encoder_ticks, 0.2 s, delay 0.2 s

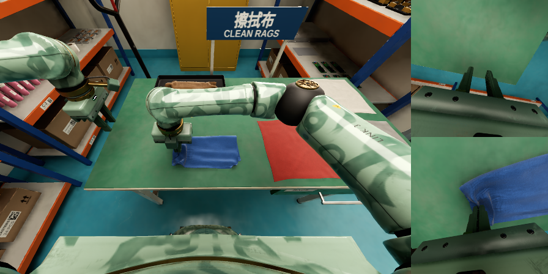R joints 91 -3 -93 89 111 -103 125, 417 100 834, 0 3 -100, 0 -100 -3, 2. L joints 127 62 -121 113 125 -93 -14, 468 320 911, 0 0 -100, -100 -2 0, 29. Torso joints 242. Base. Head 0 56. Camera 179 0 1263, 56 0 -83, 0 -100 0
3087,2013,992,3059,3314,871,3468,2,3494,2755,673,3333,3472,987,1887,29,242,0,0,2048,2048,2686

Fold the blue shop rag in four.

3090,2018,996,3066,3317,872,3467,0,3494,2755,673,3333,3472,987,1888,29,242,0,0,2048,2049,2686
